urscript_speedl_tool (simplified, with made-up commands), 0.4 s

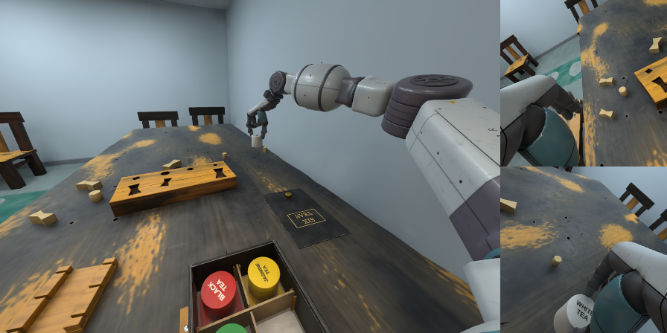R 34 188 820, 1 100 1, -73 0 68, 31, tips 21 23 153, 21 93 155, 9 55 79. L -479 37 171, 0 100 0, 56 0 -83, 119, tips 21 14 152, 30 -130 154, 6 -130 154. Base. Head -34 24. Camera 1323, 0 41 91, 100 0 0

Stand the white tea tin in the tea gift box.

right: speedl(in_tool([0.187, -0.158, 0.000, 0.00, 0.01, -0.18]), a=5)
right: rq_move(220)
right: set_thumb([0.000, 0.000, 0.000])
right: set_index([0.000, 0.000, 0.000])
right: set_middle([0.000, 0.000, 0.000])
left: speedl(in_tool([0.000, 0.000, 0.000, 0.00, 0.00, 0.00]), a=5)
left: rq_move(0)
left: set_thumb([0.000, 0.000, 0.000])
left: set_index([0.000, 0.000, 0.000])
left: set_middle([0.000, 0.000, 0.000])
set_base([0.000, 0.000, 0.000])
set_head([0.00, 0.00])
